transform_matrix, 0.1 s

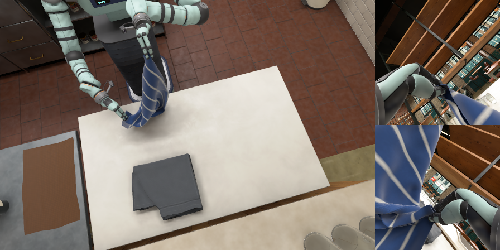R 639 -72 1024, 55 32 -77, 66 39 64, 0, tips 13 32 105, 18 42 105, 4 40 105. L 557 120 1305, 85 5 -52, -52 -2 -85, 0, tips 14 -36 105, 18 -42 106, 3 -37 104. Base. Camera 1026 160 1943, -28 4 -96, 26 97 -4
right matrix: -0.505 0.662 0.554 0.639 0.863 0.388 0.323 -0.072 -0.002 0.641 -0.768 1.024; gripper: 0.000; thumb: 0.013 0.032 0.105; index: 0.018 0.042 0.105; middle: 0.004 0.040 0.105
left matrix: 0.050 -0.519 0.853 0.557 -0.999 -0.019 0.047 0.120 -0.009 -0.854 -0.519 1.305; gripper: 0.000; thumb: 0.014 -0.036 0.105; index: 0.018 -0.042 0.106; middle: 0.003 -0.037 0.104
base: 0.000 0.000 0.000

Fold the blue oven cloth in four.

right matrix: -0.519 0.652 0.553 0.645 0.855 0.395 0.337 -0.054 0.001 0.648 -0.762 1.014; thumb: 0.018 0.069 0.085; index: 0.015 0.018 0.092; middle: 0.004 0.029 0.098
left matrix: 0.081 -0.505 0.860 0.561 -0.997 -0.042 0.069 0.115 0.001 -0.862 -0.506 1.315; thumb: 0.017 -0.069 0.085; index: 0.015 -0.018 0.092; middle: 0.004 -0.028 0.098
